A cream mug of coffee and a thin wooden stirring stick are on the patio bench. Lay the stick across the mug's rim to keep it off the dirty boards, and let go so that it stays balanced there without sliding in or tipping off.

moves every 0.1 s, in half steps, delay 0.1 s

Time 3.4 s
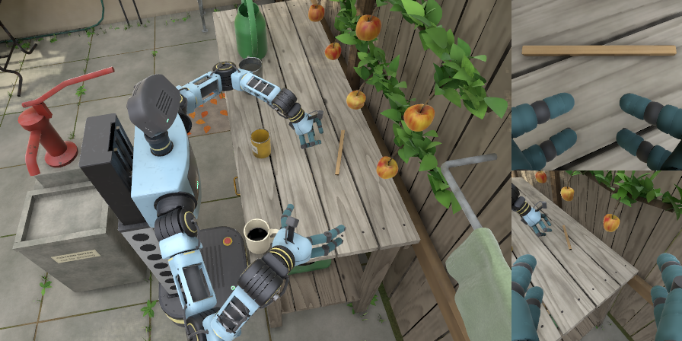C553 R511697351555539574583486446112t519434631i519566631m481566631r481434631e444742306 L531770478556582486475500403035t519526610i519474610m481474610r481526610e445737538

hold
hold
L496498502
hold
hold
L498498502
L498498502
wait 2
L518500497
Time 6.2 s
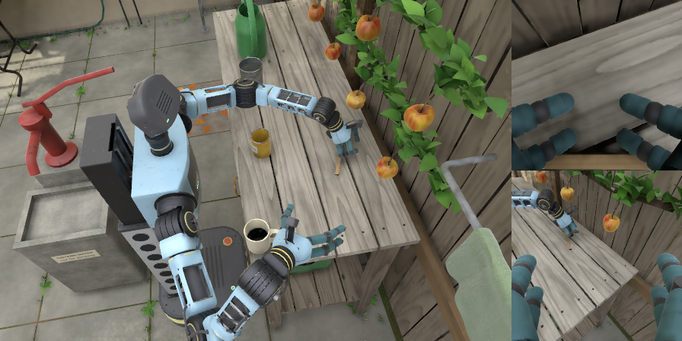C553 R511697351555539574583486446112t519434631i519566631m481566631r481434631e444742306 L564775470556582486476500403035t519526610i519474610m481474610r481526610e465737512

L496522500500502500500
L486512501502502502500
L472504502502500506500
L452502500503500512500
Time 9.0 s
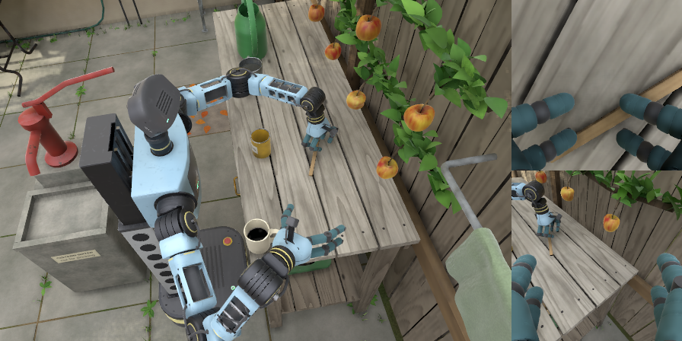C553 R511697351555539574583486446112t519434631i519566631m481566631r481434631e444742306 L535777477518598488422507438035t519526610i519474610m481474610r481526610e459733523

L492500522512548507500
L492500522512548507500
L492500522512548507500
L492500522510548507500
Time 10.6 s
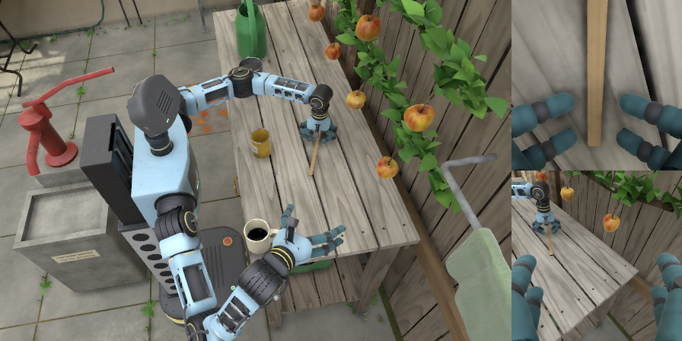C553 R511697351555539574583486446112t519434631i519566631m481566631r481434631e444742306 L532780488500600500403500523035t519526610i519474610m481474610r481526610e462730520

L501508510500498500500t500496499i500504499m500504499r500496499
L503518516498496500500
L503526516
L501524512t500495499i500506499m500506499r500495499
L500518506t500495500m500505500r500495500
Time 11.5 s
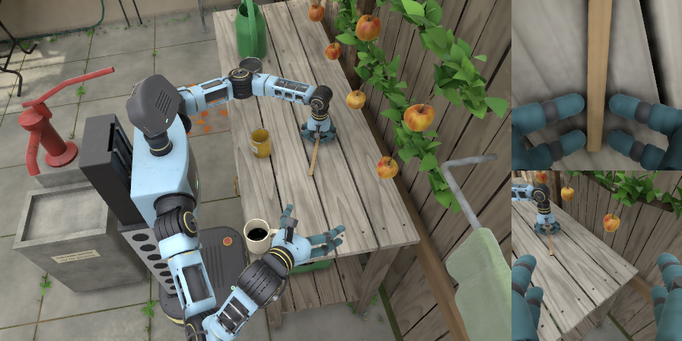C553 R511697351555539574583486446112t519434631i519566631m481566631r481434631e444742306 L532783490500600500402500522017t519516608i519483609m481483608r481517608e462732520

Lt500496501i500504501m500504501r500496501
Lt500501501i500499501m500504501r500496501
Lt500500499i500501500m500501500r500499500
Lt500498499i500503498m500502498r500498498
Lt500497499i500504498m500503498
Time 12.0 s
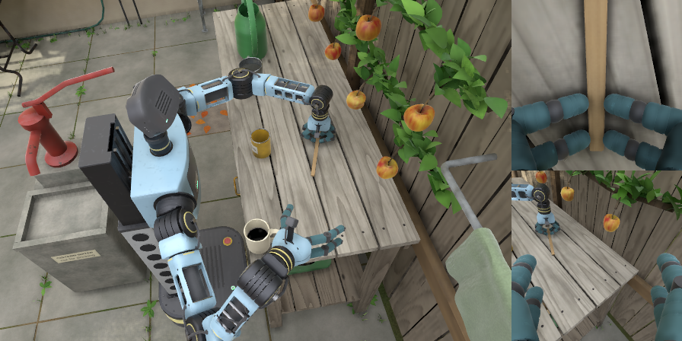C553 R511697351555539574583486446112t519434631i519566631m481566631r481434631e444742306 L533783490500600500402501522011t519513609i519486609m481487609r481513609e462732520

hold
L498506502
L498498502
L498486502
L496468498
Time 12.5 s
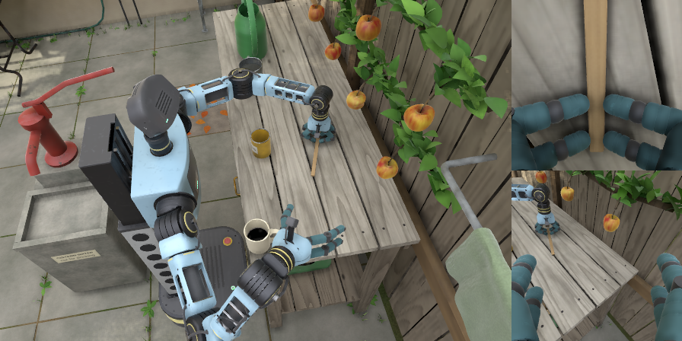C553 R511697351555539574583486446112t519434631i519566631m481566631r481434631e444742306 L533783490500600499402500522010t519513608i519486608m481487608r481513608e462732520

L491448491
L480428474
L467414455500498500500
L453412430500496500500
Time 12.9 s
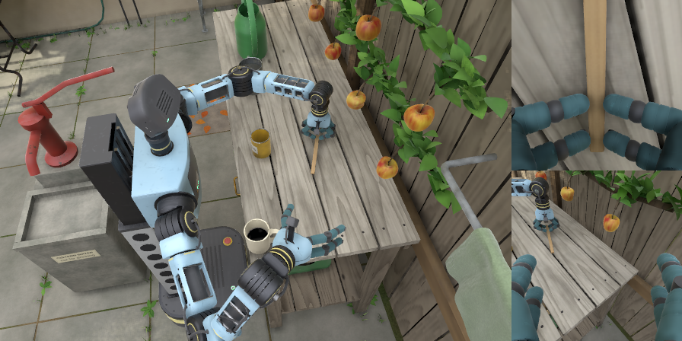C553 R511697351555539574583486446112t519434631i519566631m481566631r481434631e444742306 L532777489500600500402500522010t519513609i519486609m481487608r481514608e462729520

L440414411500494500500
L429424395500494502500
L422434386500492502500e509462481
L419444380500492502500e514458471
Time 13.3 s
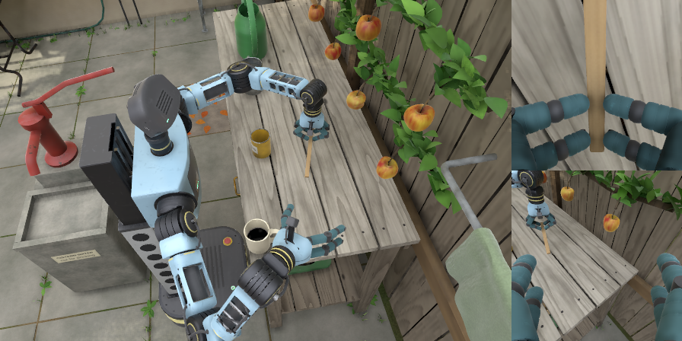C553 R511697351554539574583486446112t519434631i519566631m481566631r481434631e444742306 L523762474501600500402501519010t519513609i519486609m481487608r481514608e462724520

L417454376500492502500e512448467
L415462373498492502500e517454457
L413470373498492502500
L413476373498492502500
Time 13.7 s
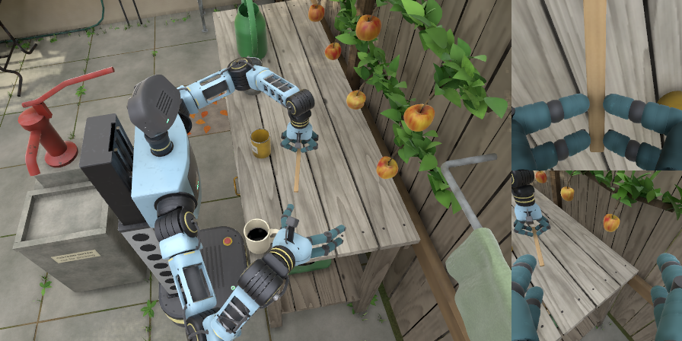C553 R511697351554539574583486446112t519434631i519566631m481566631r481434631e444742306 L510755455501600500401501515010t519513609i519486609m481487608r481514608e464717515

L413480371498492502500
L413484369498492502500
L413488369498492500500
L413494369498492500500
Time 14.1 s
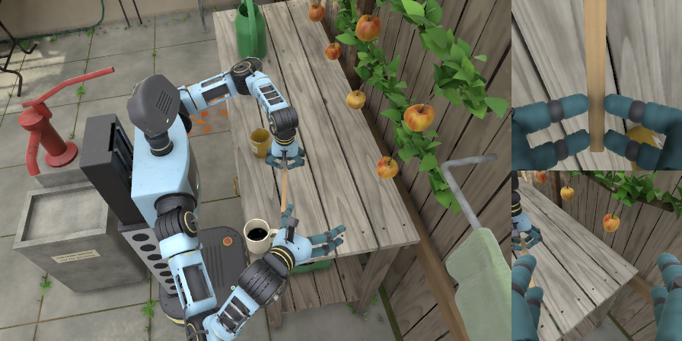C553 R511697351555539574583486446112t519434631i519566631m481566631r481434631e444742306 L497752434500600500401500510010t519513609i519486609m481487608r481514608e468713505

L413498371498492500500
L413502371498492500500
L415504373498492502500
L426508390498492502500
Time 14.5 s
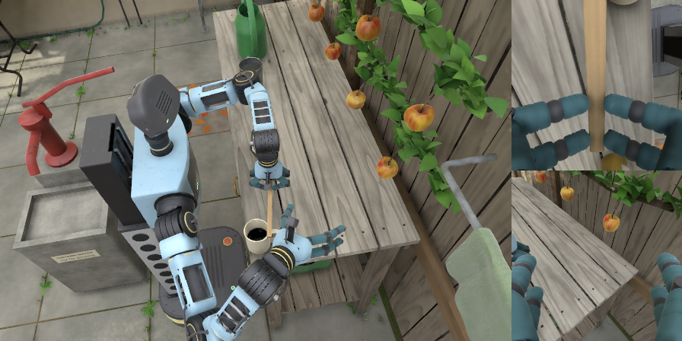C553 R511697351555539574583486446112t519434631i519566631m481566631r481434631e444742306 L484752414501600500400501506010t519513609i519486609m481487608r481514608e470711490

L440508413
L462506447
L478502472
hold
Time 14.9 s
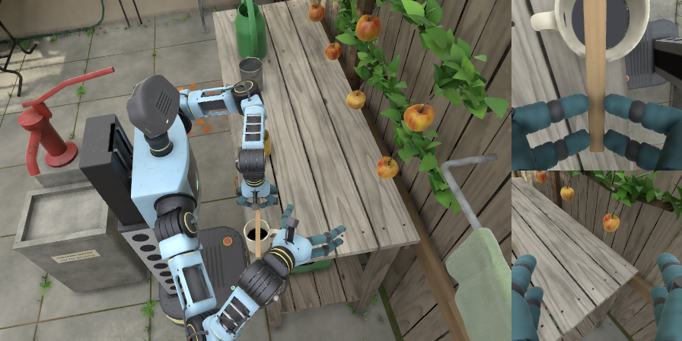C553 R511697351555539574583486446112t519434631i519566631m481566631r481434631e444742306 L475753401500600500400500503010t519513609i519486609m481487608r481514608e470710477

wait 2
L498500502
L498502502
L494512502502500498500
L492522499
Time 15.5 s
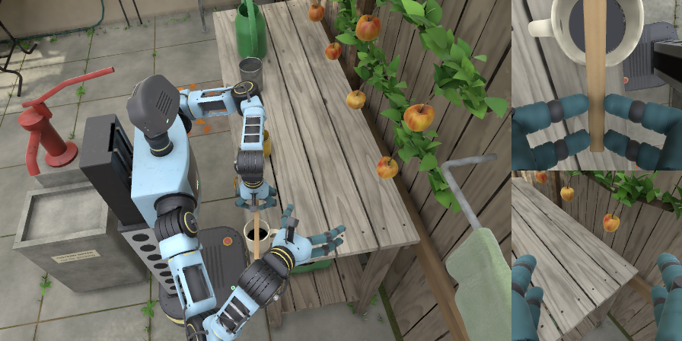C553 R511697351555539574583486446112t519434631i519566631m481566631r481434631e444742306 L474753400500600500400500503010t519513609i519486609m481487608r481514608e470710476

L492528499504500498500
L494528500
L496524500
L496518502502498500500t500498497i500504497m500502499
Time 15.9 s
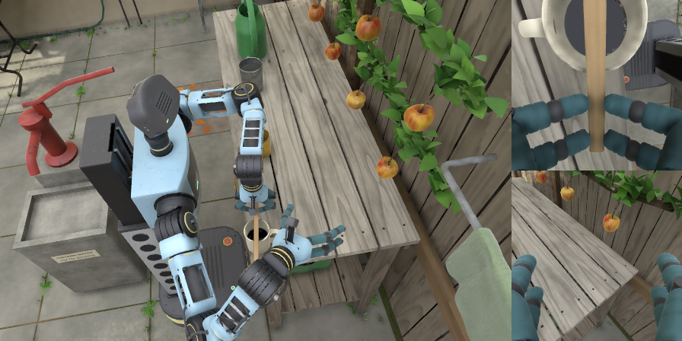C553 R511697351555539574583486446112t519434631i519566631m481566631r481434631e444742306 L473757400501600501400500503010t519513609i519486609m481487608r481514608e470711475

hold
hold
hold
hold
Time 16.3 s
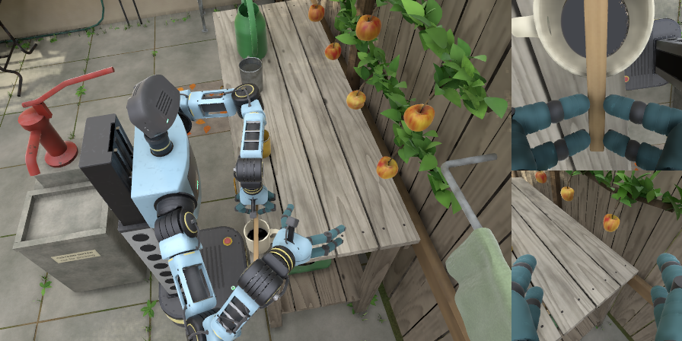C553 R511697351555539574583486446112t519434631i519566631m481566631r481434631e444742306 L473759400500600502400500502010t519513608i519487608m481487608r481514608e470712475

Lt500498500i500502499r500499500
L498496502t500499500i500501500m500501500
Lt500501500i500499500m500499500r500501500
L498492502t500503500i500497500m500497500r500503500
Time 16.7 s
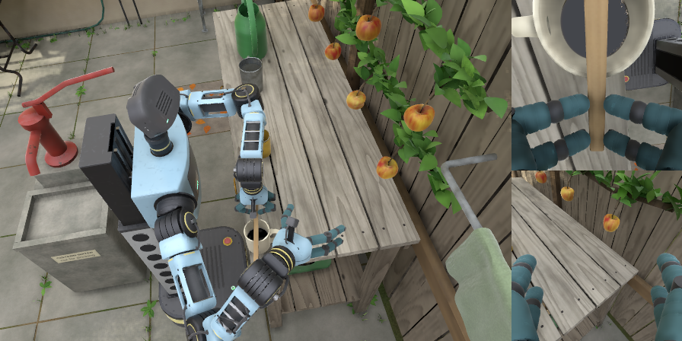C553 R511697351555539574583486446112t519434631i519566631m481566631r481434631e444742306 L473759400500600502400500502010t519513608i519487608m481487608r481514608e470712475

L498484500t500505500i500495500m500495500r500505500
L498474502498502500500t500514503i500486503m500486503r500514503
L496460504490502501500t500512503i500488503m500488503r500511503
L495448510478500500500
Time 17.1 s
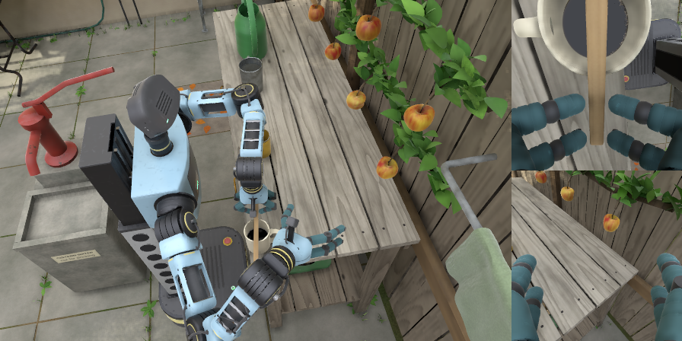C553 R511697351555539574583486446112t519434631i519566631m481566631r481434631e444742306 L473757399500600502400500502021t519519609i519481609m481482609r481519609e470711475

L493438520466500502500t500503501
L490430531458500501500t500501501
L485430545454500501500
L480432557452500500500
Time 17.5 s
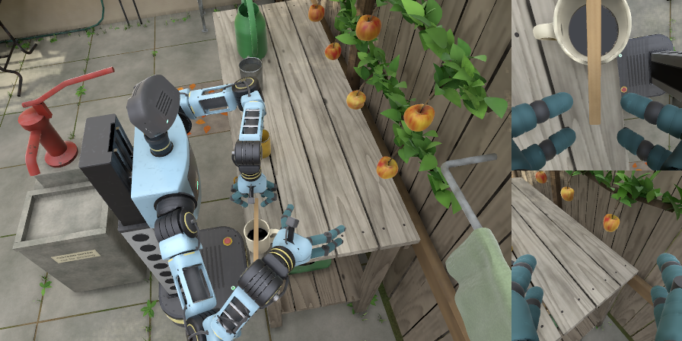C553 R511697351554539574583486446112t519434631i519566631m481566631r481434631e444742306 L473748401500599487400500503038t519527611i519473611m481473612r481527611e470711483

L475440564452500500500
L475450570452500502500
L475460566458502503500
L480470559466502502500
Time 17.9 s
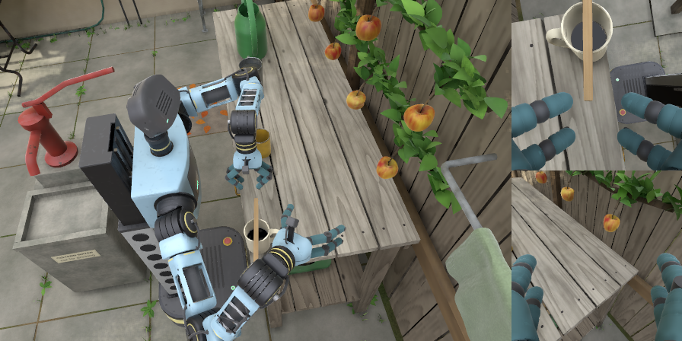C553 R511697351554539574583486446112t519434631i519566631m481566631r481434631e444742306 L470739408500594465400501503038t519527612i519473611m481473612r481527611e469715502

L485482539478500502500
L490492521488500501500
hold
hold
